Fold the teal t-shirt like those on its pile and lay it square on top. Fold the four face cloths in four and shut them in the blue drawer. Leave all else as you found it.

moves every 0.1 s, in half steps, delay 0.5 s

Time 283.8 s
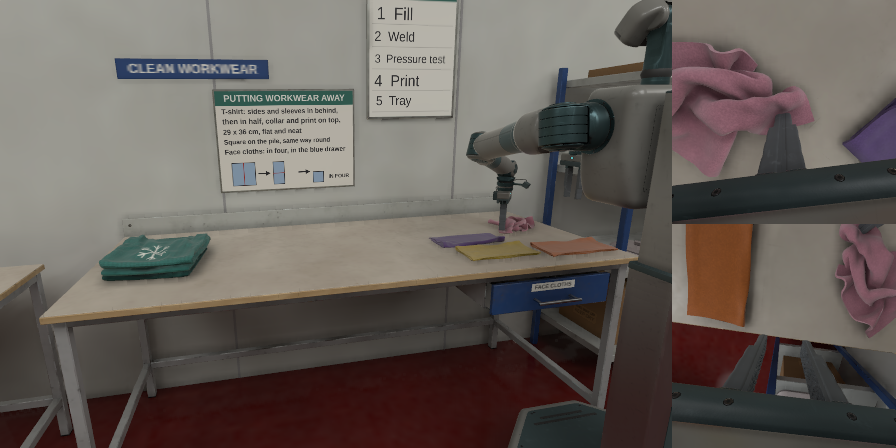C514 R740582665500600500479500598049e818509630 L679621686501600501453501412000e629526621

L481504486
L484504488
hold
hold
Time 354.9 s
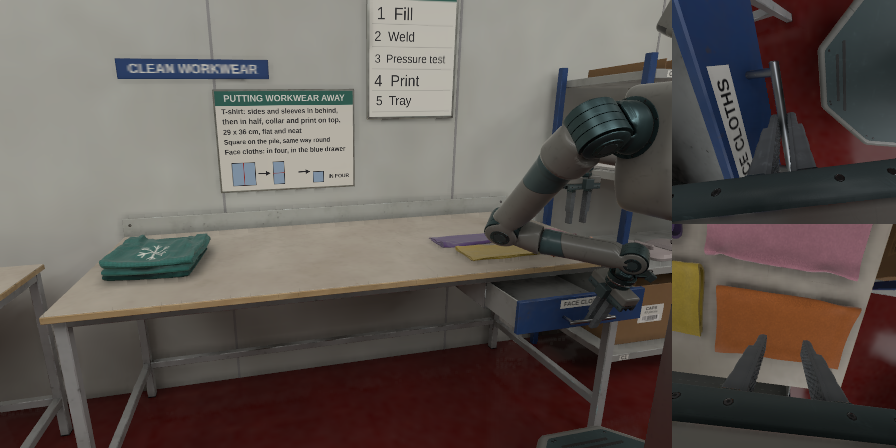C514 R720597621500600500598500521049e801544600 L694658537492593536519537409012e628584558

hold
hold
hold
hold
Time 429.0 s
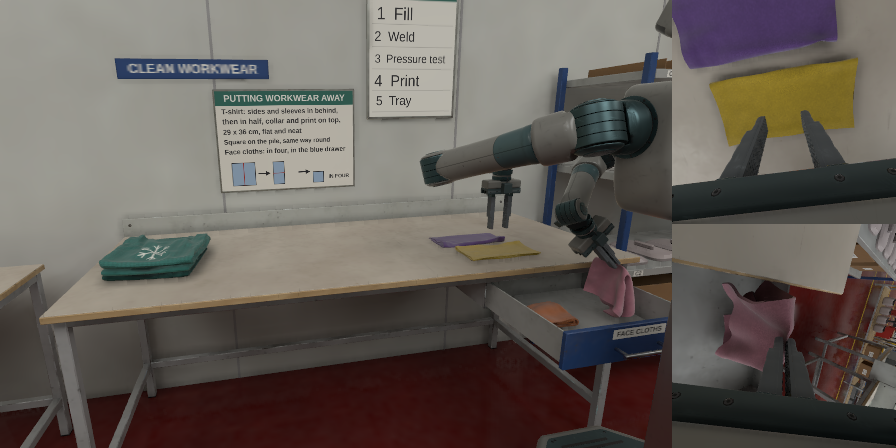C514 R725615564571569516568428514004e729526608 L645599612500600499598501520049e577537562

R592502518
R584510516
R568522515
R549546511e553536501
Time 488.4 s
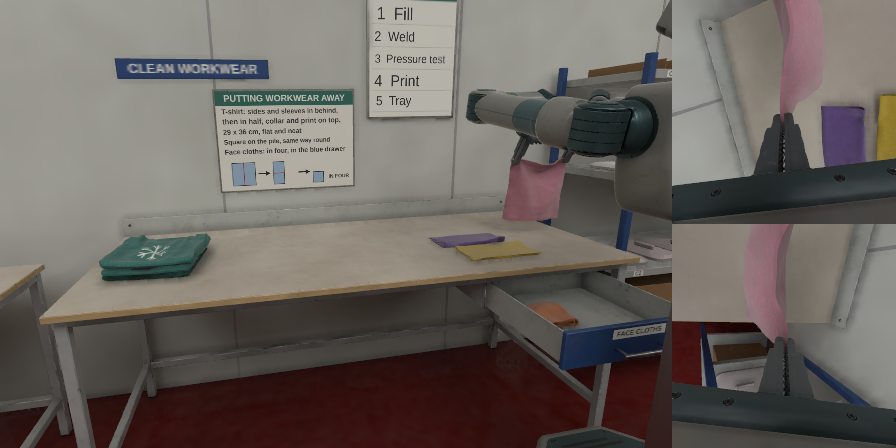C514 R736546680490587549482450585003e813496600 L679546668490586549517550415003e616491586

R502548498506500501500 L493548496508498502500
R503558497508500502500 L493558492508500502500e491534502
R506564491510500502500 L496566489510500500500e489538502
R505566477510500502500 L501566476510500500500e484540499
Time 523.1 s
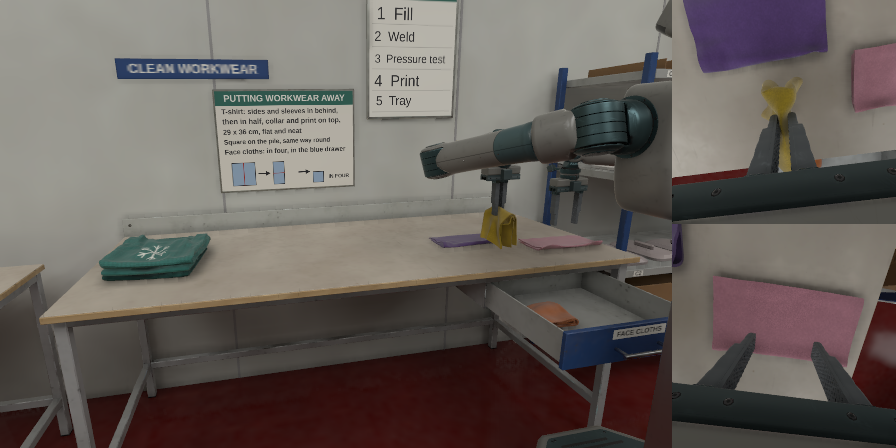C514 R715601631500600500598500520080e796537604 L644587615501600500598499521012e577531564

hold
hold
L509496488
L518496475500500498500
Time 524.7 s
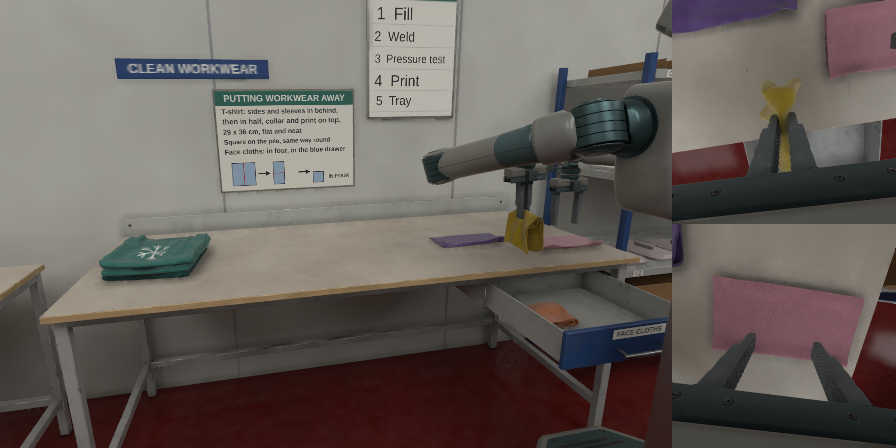C514 R715601631500600500598500520080e796537604 L662585593507600502598493521012e580536565

L592504434502500480500
L594504436502500480500
L597506441504500480500
L597508448504500480500
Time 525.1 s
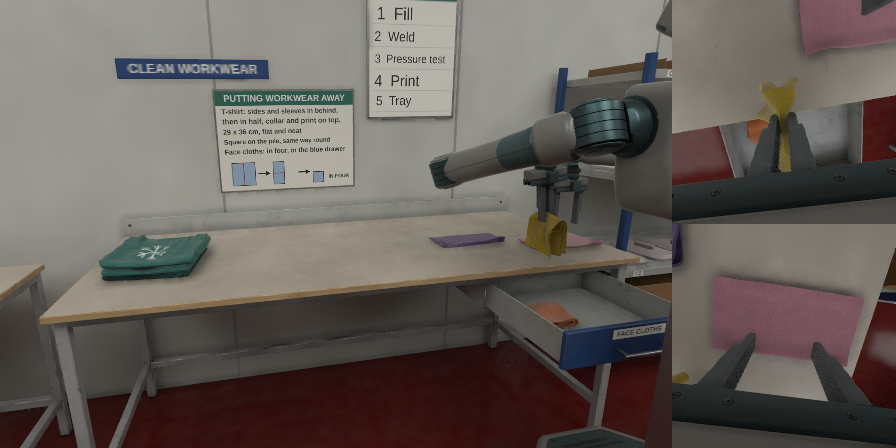C514 R715601631500600500598500520080e796537604 L676586582513599503597486520012e586541568

L599508460504500480500
L598508472505500479504
L597508486505500479500
L599508497505500477500
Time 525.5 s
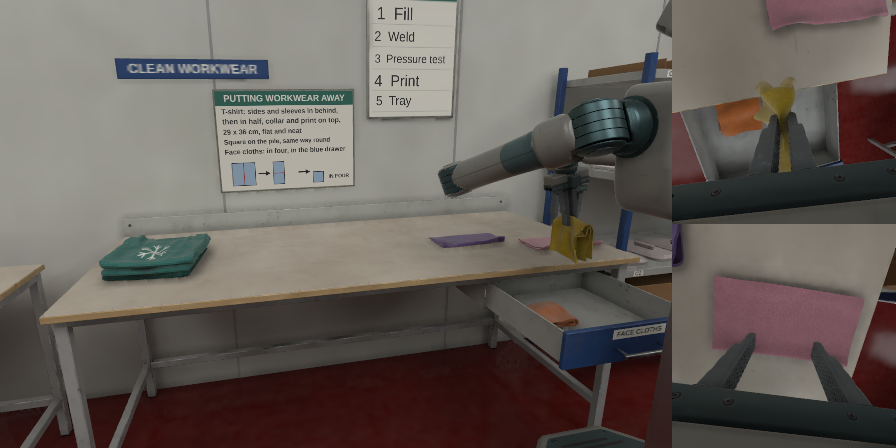C514 R715601631500600500598500520080e796537604 L692587571524597505595476520012e596548571

L603508504506500475500e550542495
L609508507506500473500e551542493
L610510510506500473500
L608510511508500473500
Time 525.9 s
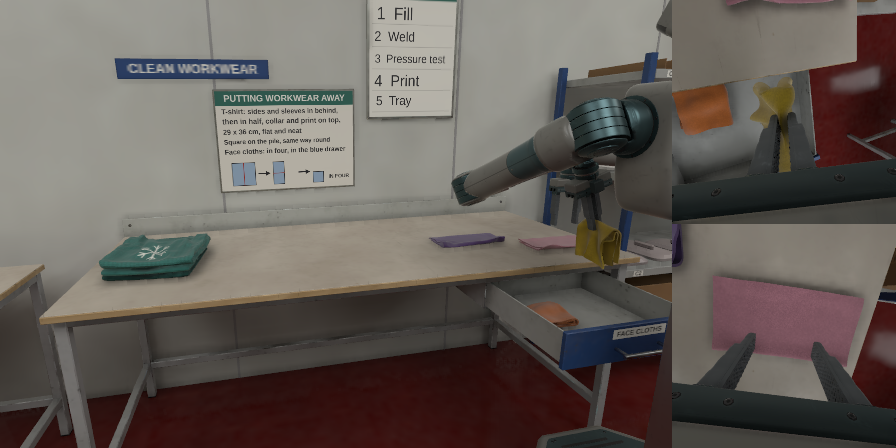C514 R715601631500600500598500520080e796537604 L708588566535593507591464519012e607556572

L604512512508500473500
L598516511508500473500
L590524511506500475500
L583534512506500475500
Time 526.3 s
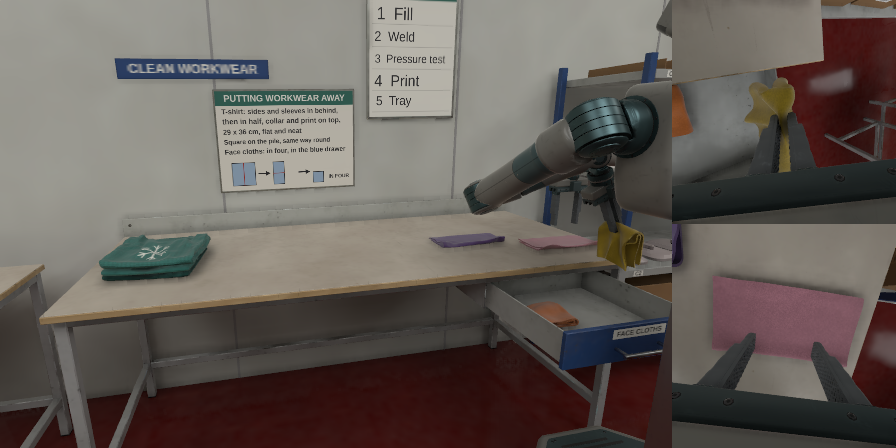C514 R716601631500600500598500520080e796537604 L726590567547588509586452518011e617563571

L575556514505500477500e518556455
L566576514507498479500e511558449
L548590515506498483504e500558445
L528594510505500485500e488554444
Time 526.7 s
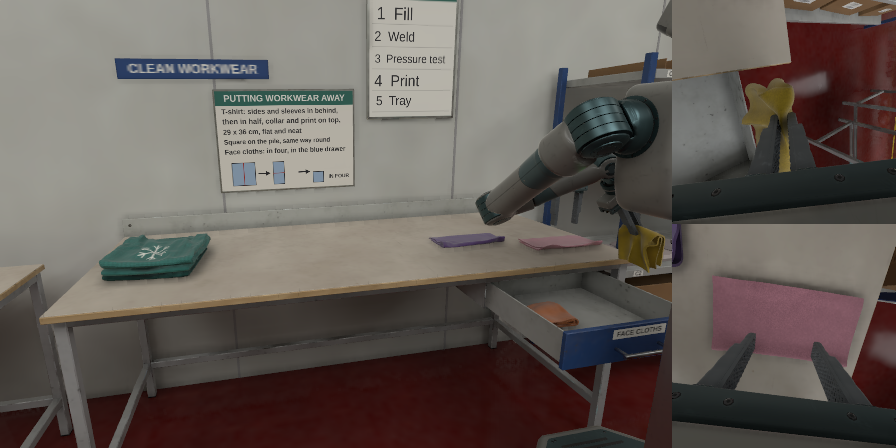C514 R716601631500600500598500521080e796537604 L744593569560579512578439516011e626572568

L510596508e479546446
L499598506502500492500e478538452
L491594504e478532458
L487586501e479526465
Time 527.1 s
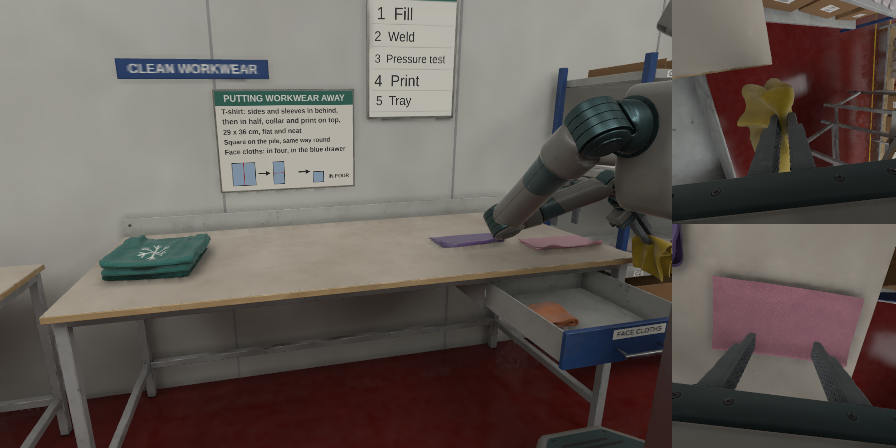C514 R716601631500600500598500520080e796537604 L756605571568572514570430515011e629581560

L487568501e484518472
L488552499e486512479
L492528498502500498500e490506488
hold
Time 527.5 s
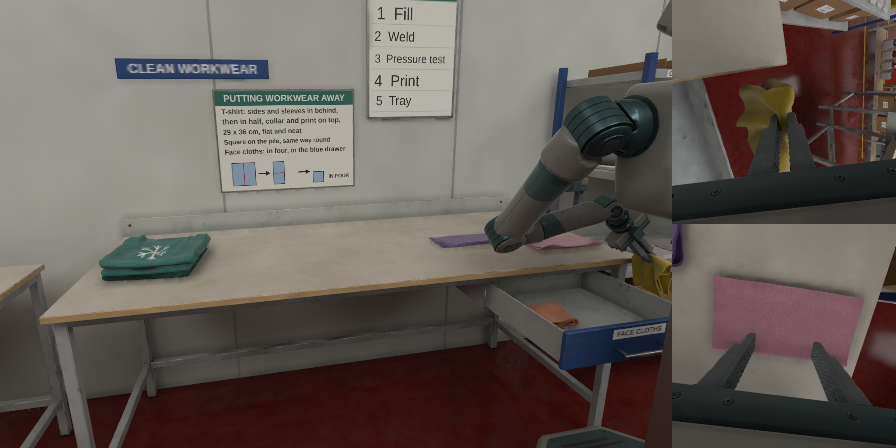C514 R715601631500600500598500521080e796537604 L757621573572568514566427514011e626588551

L498502498
hold
hold
hold
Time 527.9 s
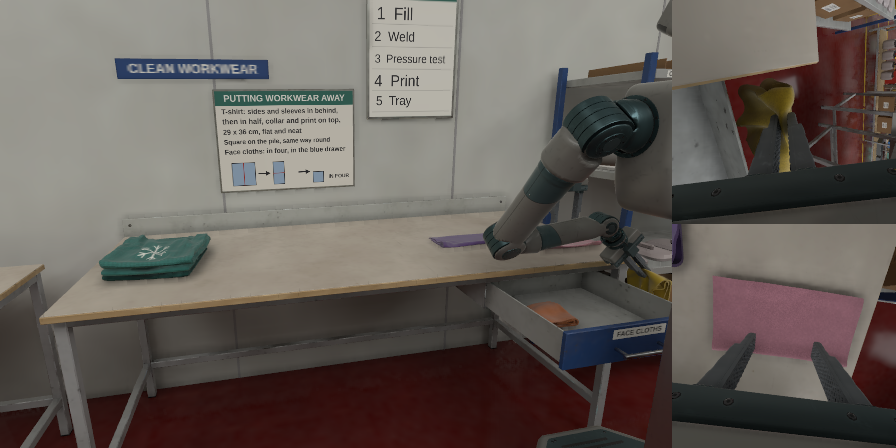C514 R716601631500600500598500521080e796537604 L756631573572568515566426514011e624591547

hold
hold
hold
L492498498
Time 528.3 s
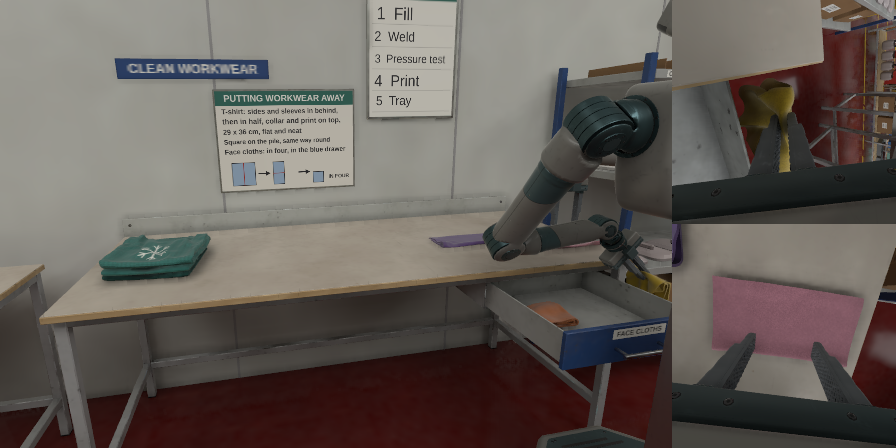C514 R716601631500600500598500520080e796537604 L756632573572567515566426514011e624591547

L484498499
L472500498
L464500496
L454504496500500498500
L450504495
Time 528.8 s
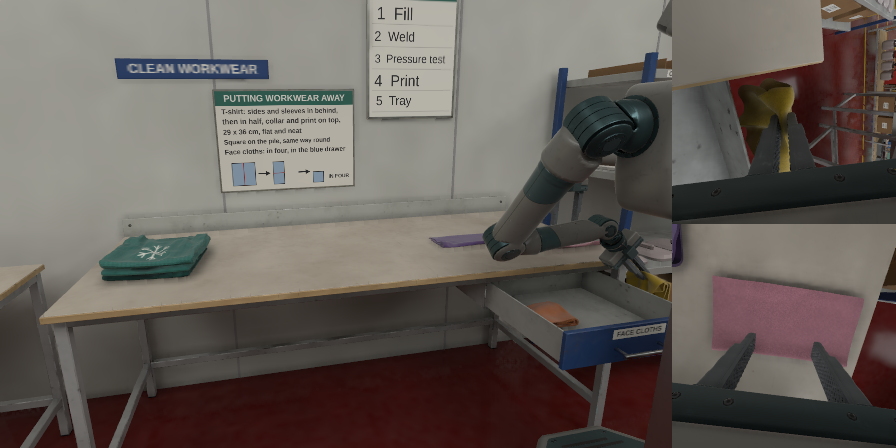C514 R716601631500600500598500520080e796537604 L755632573572567515566426514011e624591547

L446508494
L446508492e447488490
L447510490
L445514488500500502500
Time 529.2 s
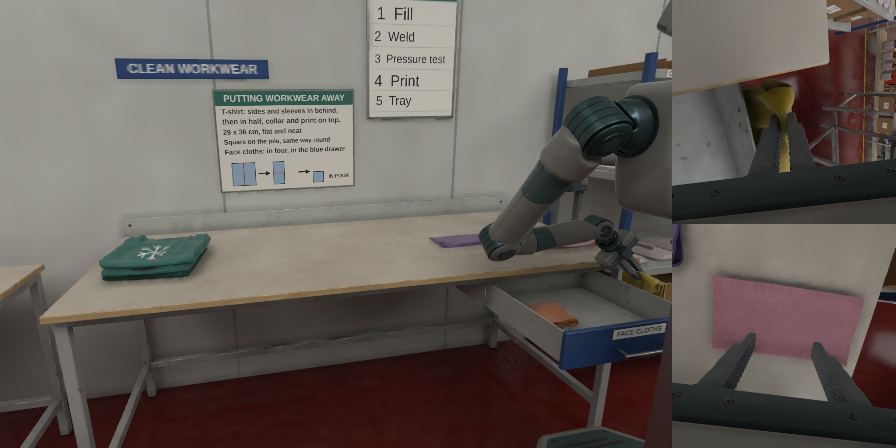C514 R716601631500600500598500521080e796537604 L750632573572567515566426513011e618591546

L446518486
L446522484
L450526485497500503500
L454530488
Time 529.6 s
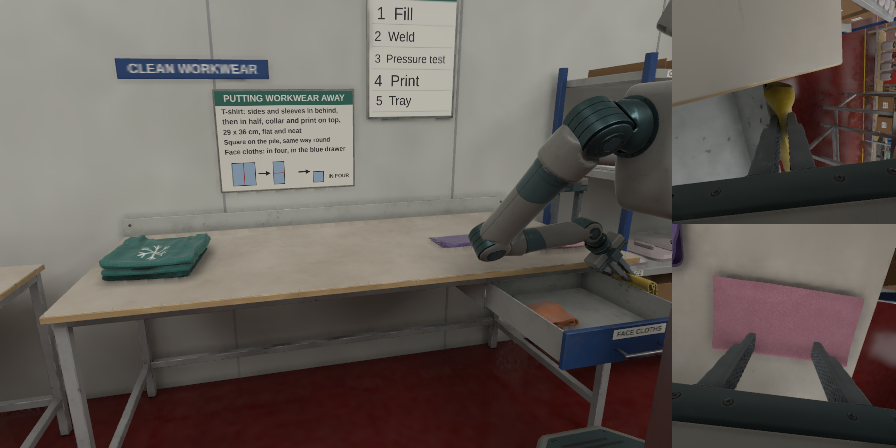C514 R716601631500600500598500521080e796537604 L741634573573567515565426513011e609590543

L457532489
L457536491500500502500
L459538489501500504500e472492488
L461540490
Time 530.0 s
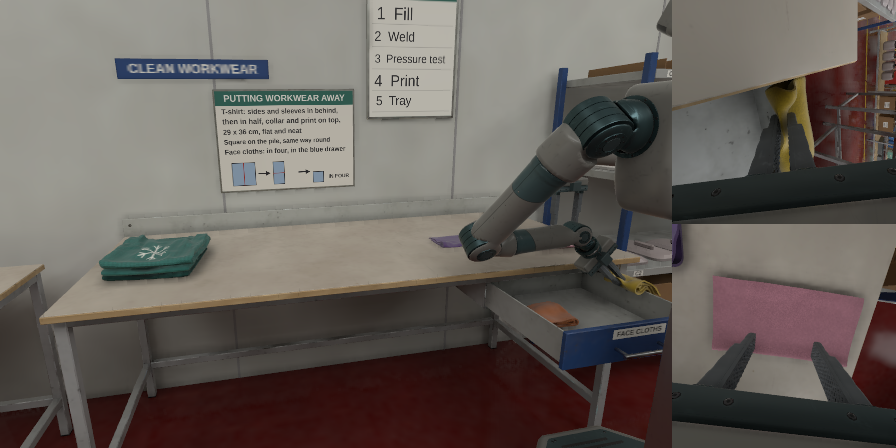C514 R715601631500600500598500521080e796537604 L732637571572568515566426514011e601589540

L463542490
L463542492500500502500
L461540490
L461536490499500504500
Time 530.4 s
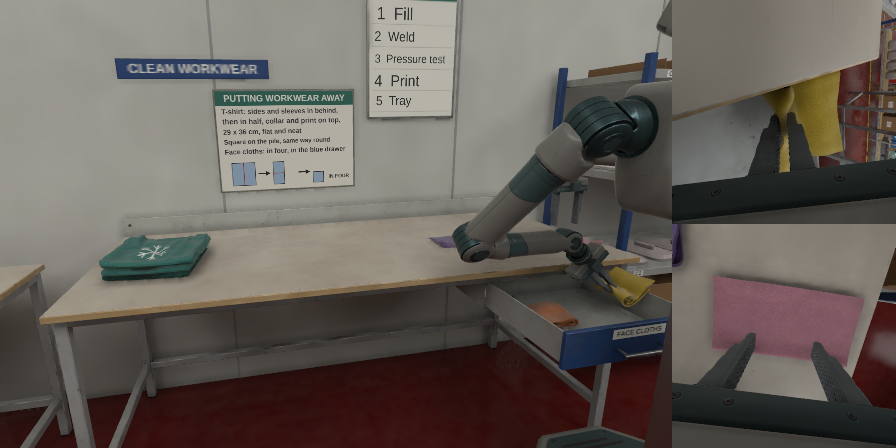C514 R715601631500600500598500520080e796537604 L725643569571569515567427514011e596588536

L457528489
L455518488
L454512488
L455506488
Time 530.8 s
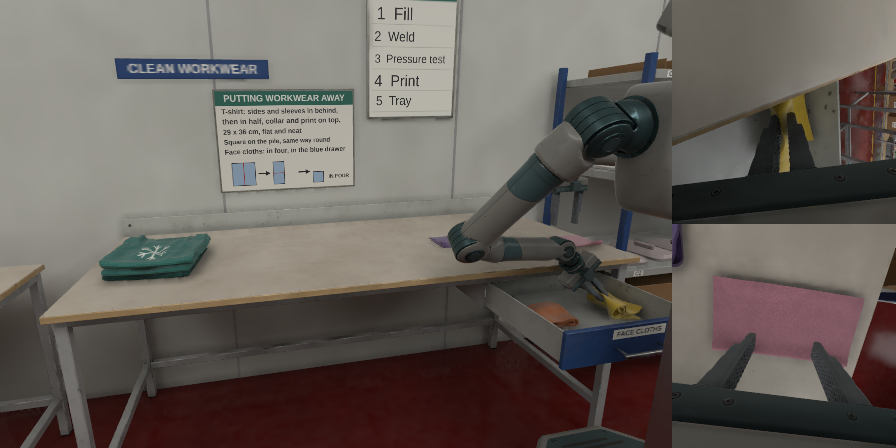C514 R715601631500600500598500521080e796537604 L719651568570570515568428514011e592587534

L463504490
L473500492
L485500495
hold
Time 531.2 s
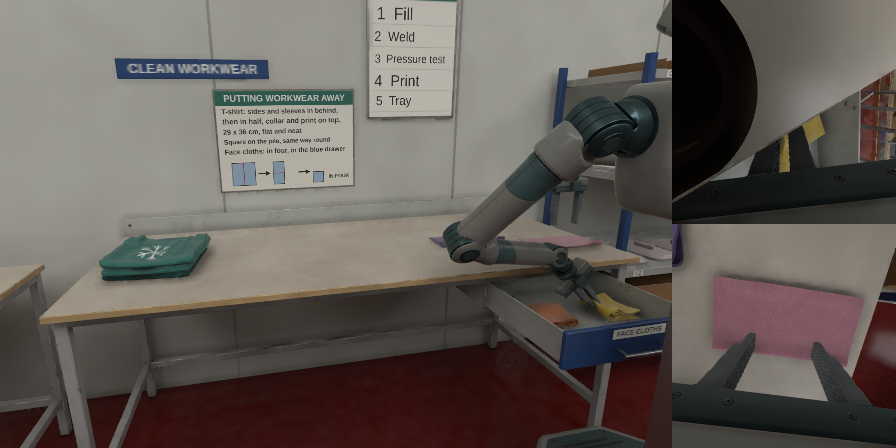C514 R715601631500600500598500521080e796537604 L711655566569571515569429515011e587586530

hold
hold
L500498498
hold
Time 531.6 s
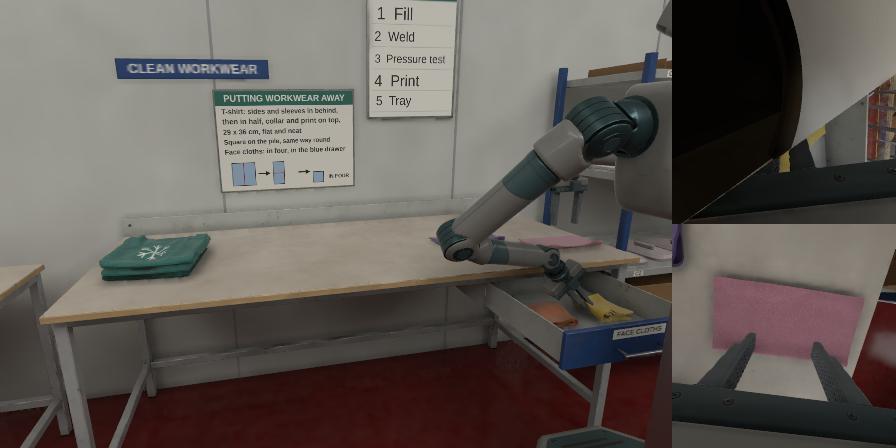C514 R715601631500600500598500520080e796537604 L706655565569571515569429515011e583584528

L500498498500500500510
L500496498
L500496498500500500506
hold
L500496498500500500504
hold
L500496498
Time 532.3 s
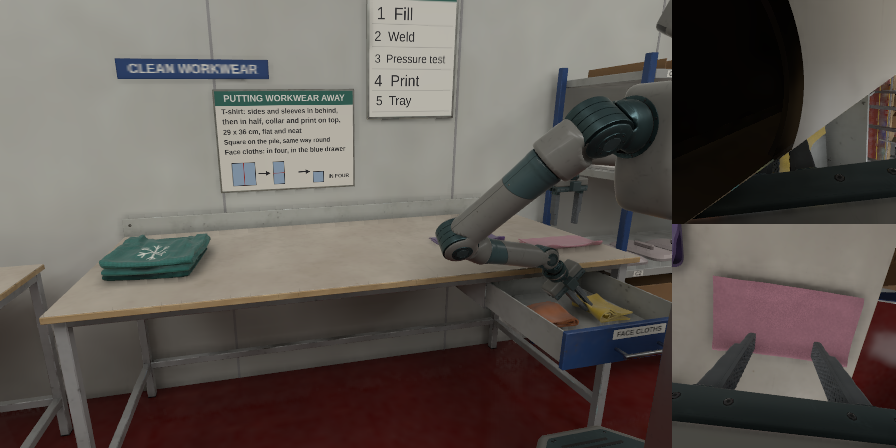C514 R715601631500600500598500520080e796537604 L706655565569571514569429515021e582584528

L500498498500500500497
hold
hold
hold
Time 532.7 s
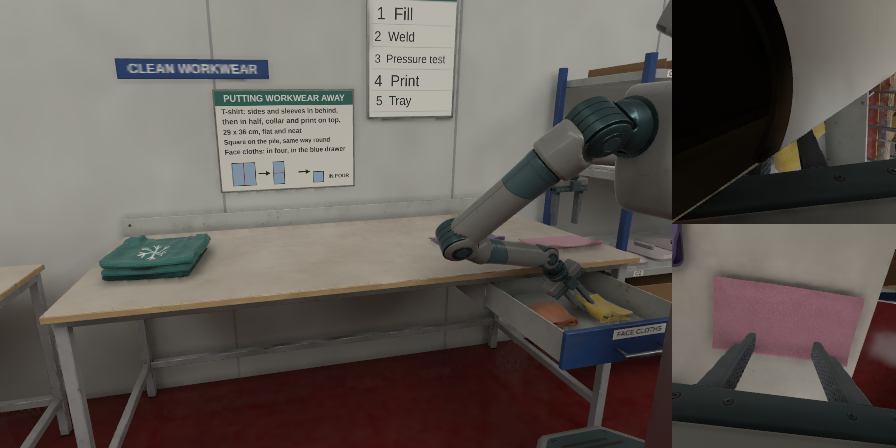C514 R715601631500600500598500521080e796537604 L706655565569571514569429515027e582584529

hold
L492488498
L482478496502500500503e480480506
L467462493502500502500e465468503
L454450488501502504500e455460498
L446434484498502508500e451454500
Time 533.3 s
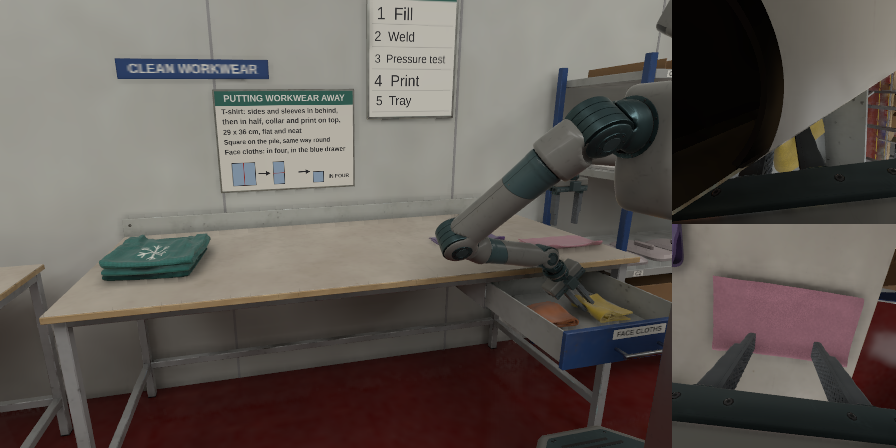C514 R715601631500600500598500520080e796537604 L706655565569571514569429515024e582583529

L445422482497500516503e456450507
L451412481495500523500e468448526
L457406480494500529503e482448543
L460404485493500531500e495448560
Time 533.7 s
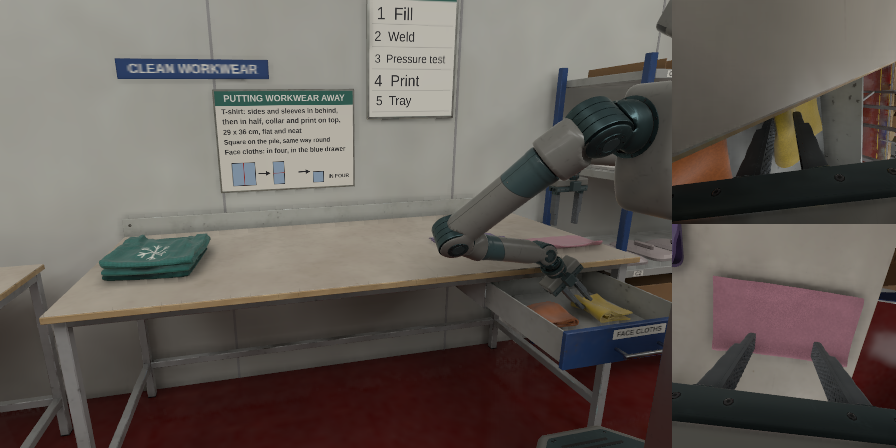C514 R715601631500600500598500521080e796537604 L701650564569571515570430514027e577580528

L459402489493500533504
L456400497491500533500
L450398505491502533504
L443398516491502533500
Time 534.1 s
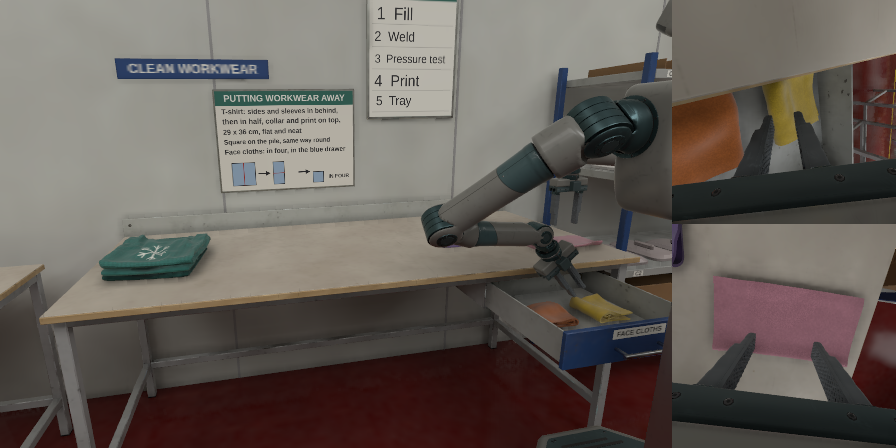C514 R715601631500600500598500520080e796537604 L692636562560579513577439516033e571571531

L439402526493502533505
L436412531493500533500e507400573
L437426537493500533500e508402565
L439444544492500527500
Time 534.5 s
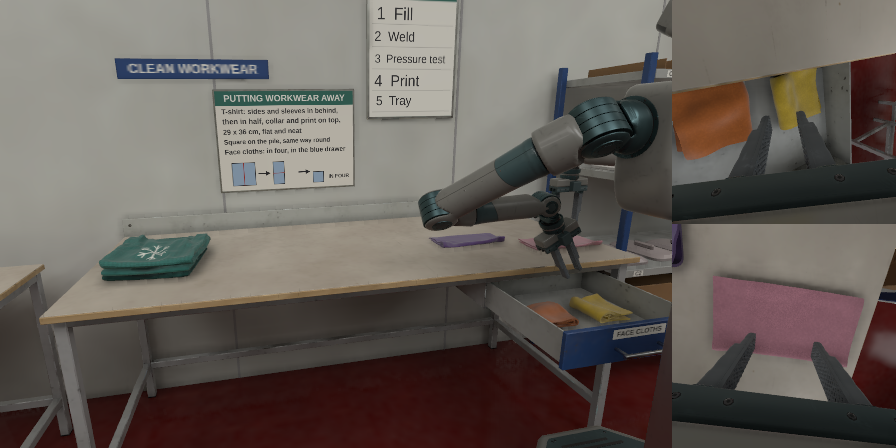C514 R715601631500600500598500520080e796537604 L685619561544589510587455518041e571561542

L440462550493500523505
L440474561496500518500
L440480571497500516500
L439482583497500514500
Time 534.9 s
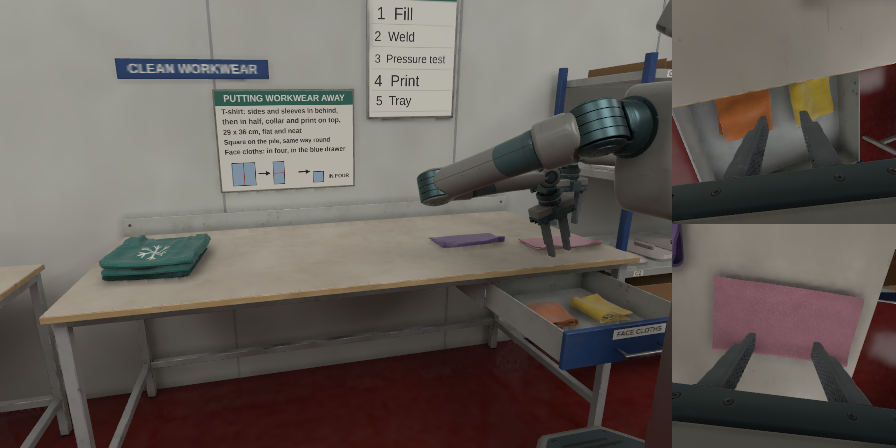C514 R715601631500600500598500521080e796537604 L674604566527596506594472519046e572545554

L441484592497500514504
L440486597497500514500
L441488600499500514500
L443490602499500514500
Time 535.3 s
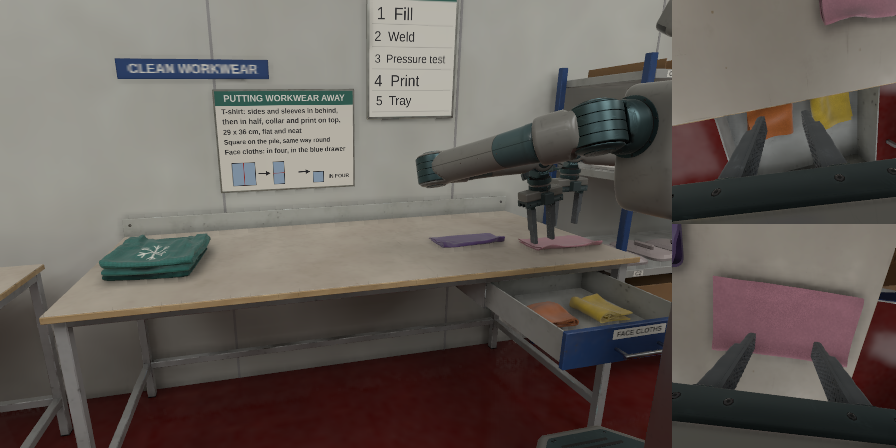C514 R715601631500600500598500521080e796537604 L664599577515599503597484520051e571535558

L445492601499500514504e521472527
L448494599499500512500e523474527
L450496598500500508500
L453500594
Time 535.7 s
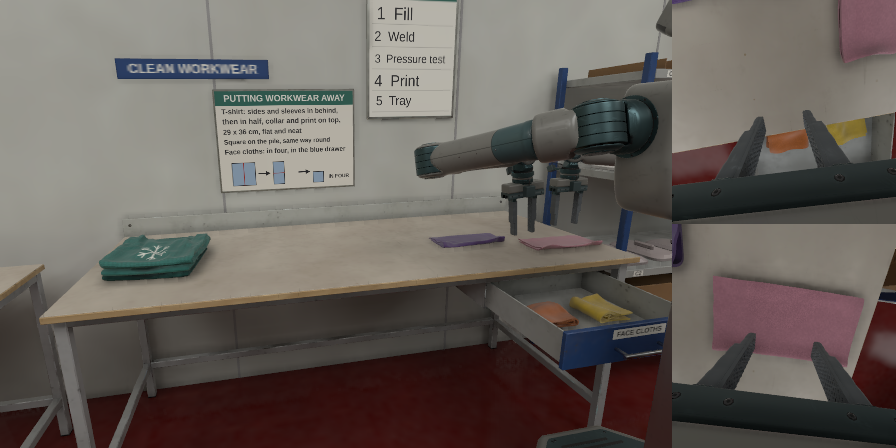C514 R715601631500600500598500520080e796537604 L654597593508600501598492520055e571530560

L453504594502500502500
L455508595
L454510597502500502503
L456514597
